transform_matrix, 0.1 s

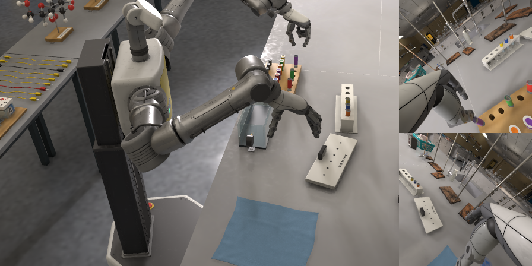R 520 -498 303, 0 0 -100, 100 0 0, 104, tips 9 -10 133, 25 112 135, 7 113 135, -11 113 131. L 670 267 153, 0 0 -100, -95 30 0, 15, tips 15 -29 134, 17 -73 136, 7 -47 80, -11 -43 71. Base. Camera 331 -1611 1184, -5 79 -61, 100 -1 -9
right matrix: 0.000 1.000 -0.002 0.520 1.000 0.000 0.001 -0.498 0.001 -0.002 -1.000 0.303; gripper: 0.104; thumb: 0.009 -0.010 0.133; index: 0.025 0.112 0.135; middle: 0.007 0.113 0.135; ring: -0.011 0.113 0.131
left matrix: -0.299 -0.954 0.004 0.670 -0.954 0.299 -0.002 0.267 0.001 -0.005 -1.000 0.153; gripper: 0.015; thumb: 0.015 -0.029 0.134; index: 0.017 -0.073 0.136; middle: 0.007 -0.047 0.080; ring: -0.011 -0.043 0.071
base: 0.000 0.000 0.000

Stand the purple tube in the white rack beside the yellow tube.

right matrix: 0.000 1.000 -0.002 0.521 1.000 0.000 0.000 -0.498 0.000 -0.002 -1.000 0.303
left matrix: -0.299 -0.954 -0.001 0.663 -0.954 0.299 -0.001 0.286 0.001 0.000 -1.000 0.109; index: 0.016 -0.073 0.136; middle: 0.006 -0.047 0.081; ring: -0.011 -0.044 0.071
